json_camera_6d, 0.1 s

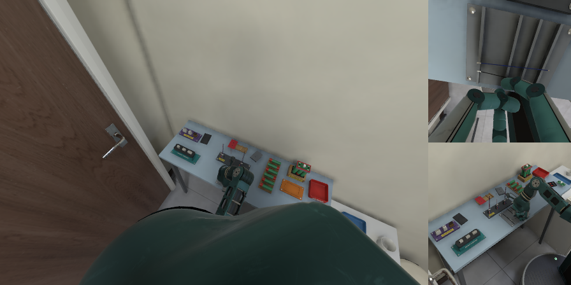R 63 221 817, 0 57 82, 67 61 -43, 14, tips 0 22 125, 10 6 153, -11 6 153. Base. Head -35 55. Camera 824, 0 -57 -82
{"arm": {"position": [0.063, 0.221, 0.817], "rotation": [0.743, -0.548, 0.384, 0.669, 0.608, -0.427], "gripper": 0.014, "thumb": [0.000, 0.022, 0.125], "index": [0.010, 0.006, 0.153], "middle": [-0.011, 0.006, 0.153]}, "base": [0.000, 0.000, 0.000], "head": [-0.610, 0.960]}

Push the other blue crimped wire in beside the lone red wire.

{"arm": {"position": [0.064, 0.221, 0.817], "rotation": [0.743, -0.548, 0.384, 0.669, 0.608, -0.427], "gripper": 0.016, "thumb": [0.000, 0.022, 0.123], "index": [0.013, 0.007, 0.153], "middle": [-0.011, 0.006, 0.153]}, "base": [0.000, 0.000, 0.000], "head": [-0.609, 0.960]}
